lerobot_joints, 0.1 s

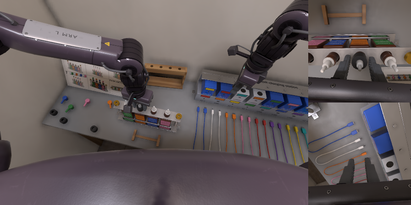R joints 126 65 -129 112 -79 11 76, 429 -335 227, 0 0 -100, 84 -55 0, 22. L joints 103 22 -115 112 -67 4 -22, 394 57 146, 0 0 -100, 34 94 0, 38. Torso joints 805. Base. Camera 121 -3 678, 48 -1 -88, -1 -100 0
{"right_j1.pos": 126.4, "right_j2.pos": 65.5, "right_j3.pos": -129.2, "right_j4.pos": 112.3, "right_j5.pos": -79.4, "right_j6.pos": 11.1, "right_j7.pos": 76.0, "right_grip.pos": 20, "left_j1.pos": 103.1, "left_j2.pos": 21.7, "left_j3.pos": -115.3, "left_j4.pos": 112.0, "left_j5.pos": -66.5, "left_j6.pos": 3.9, "left_j7.pos": -21.7, "left_grip.pos": 35, "t1.pos": 805.3, "forward.pos": 0.0, "left.pos": 0.0, "turn_left.pos": 0.0}

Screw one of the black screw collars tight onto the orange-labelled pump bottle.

{"right_j1.pos": 126.3, "right_j2.pos": 65.5, "right_j3.pos": -129.2, "right_j4.pos": 112.3, "right_j5.pos": -79.4, "right_j6.pos": 11.1, "right_j7.pos": 76.0, "right_grip.pos": 20, "left_j1.pos": 100.0, "left_j2.pos": 23.0, "left_j3.pos": -111.8, "left_j4.pos": 111.5, "left_j5.pos": -69.9, "left_j6.pos": 2.2, "left_j7.pos": 3.6, "left_grip.pos": 35, "t1.pos": 805.5, "forward.pos": 0.1, "left.pos": 0.1, "turn_left.pos": 0.0}
